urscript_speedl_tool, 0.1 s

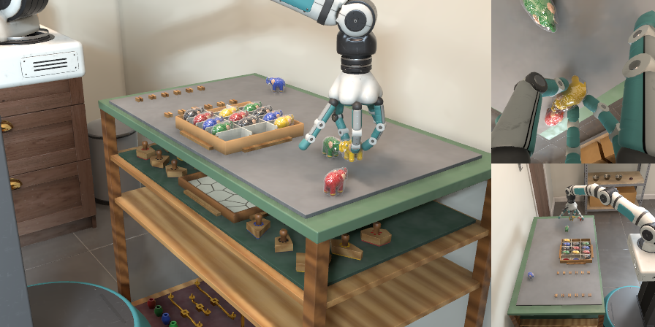R 221 438 1177, 4 100 -1, 51 -3 -86, 30, tips 0 -24 147, 104 -33 137, 13 18 147, -13 19 147, -104 -33 137. Base. Camera 522, 0 38 92, 100 0 0

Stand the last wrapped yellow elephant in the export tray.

speedl(in_tool([0.010, -0.001, -0.059, 0.00, 0.00, 0.00]), a=5)
rq_move(230)
set_thumb([0.000, 0.000, 0.000])
set_index([0.000, 0.000, 0.000])
set_middle([0.000, 0.000, 0.000])
set_ring([0.000, 0.000, 0.000])
set_little([0.000, 0.000, 0.000])
set_base([0.000, 0.000, 0.00])
